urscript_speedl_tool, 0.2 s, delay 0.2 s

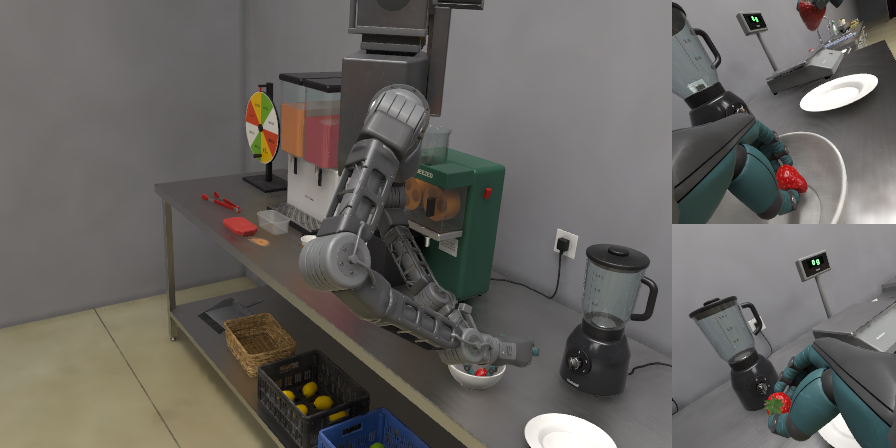R 438 735 1266, 28 52 81, 96 -11 -26, 24, tips 15 27 125, 24 66 125, 6 66 125, -10 40 64. L 413 897 1414, 20 95 -24, -92 26 28, 27, tips 15 -27 124, 24 -69 125, 6 -69 125, -10 -40 60. Base. Camera 941, 2 34 94, 100 -5 0

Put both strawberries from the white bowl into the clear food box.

speedl(in_tool([0.000, 0.000, 0.000, 0.00, 0.00, 0.00]), a=5) # right
rq_move(199) # right
set_thumb([0.000, 0.000, 0.000]) # right
set_index([0.000, 0.000, 0.000]) # right
set_middle([0.000, 0.000, 0.000]) # right
set_ring([0.000, 0.000, 0.000]) # right
speedl(in_tool([0.023, -0.029, -0.170, 0.02, 0.04, -0.03]), a=5) # left
rq_move(230) # left
set_thumb([0.000, -0.006, -0.004]) # left
set_index([0.003, 0.006, -0.002]) # left
set_middle([0.000, 0.006, 0.001]) # left
set_ring([-0.005, -0.004, -0.005]) # left
set_base([0.000, 0.000, 0.00])
